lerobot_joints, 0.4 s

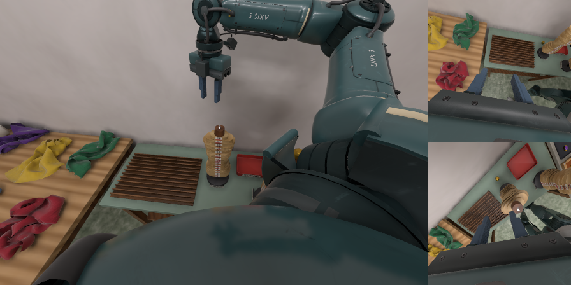R joints 127 62 -115 105 -71 94 -66, 424 -317 1191, -1 1 -100, -96 -28 0, 42. L joints 36 49 -4 119 82 -98 -10, 449 249 1179, 40 -50 -77, -78 -63 0, 53. Torso joints 504. Base. Head -40 47. Camera 90 -51 1431, 52 -44 -74, -64 -76 0
{"right_j1.pos": 127.4, "right_j2.pos": 62.0, "right_j3.pos": -115.0, "right_j4.pos": 104.5, "right_j5.pos": -71.0, "right_j6.pos": 94.3, "right_j7.pos": -66.5, "right_grip.pos": 38, "left_j1.pos": 35.7, "left_j2.pos": 48.6, "left_j3.pos": -3.9, "left_j4.pos": 118.9, "left_j5.pos": 81.6, "left_j6.pos": -98.2, "left_j7.pos": -10.4, "left_grip.pos": 48, "t1.pos": 503.9, "forward.pos": 0.0, "left.pos": 0.0, "turn_left.pos": 0.0, "pan.pos": -40.1, "tilt.pos": 47.3}

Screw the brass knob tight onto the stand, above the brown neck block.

{"right_j1.pos": 117.6, "right_j2.pos": 66.4, "right_j3.pos": -118.6, "right_j4.pos": 98.6, "right_j5.pos": -79.4, "right_j6.pos": 85.7, "right_j7.pos": -65.2, "right_grip.pos": 38, "left_j1.pos": 35.6, "left_j2.pos": 48.6, "left_j3.pos": -3.9, "left_j4.pos": 118.9, "left_j5.pos": 81.6, "left_j6.pos": -98.1, "left_j7.pos": -10.4, "left_grip.pos": 48, "t1.pos": 503.9, "forward.pos": 0.0, "left.pos": 0.1, "turn_left.pos": 0.0, "pan.pos": -40.1, "tilt.pos": 47.3}
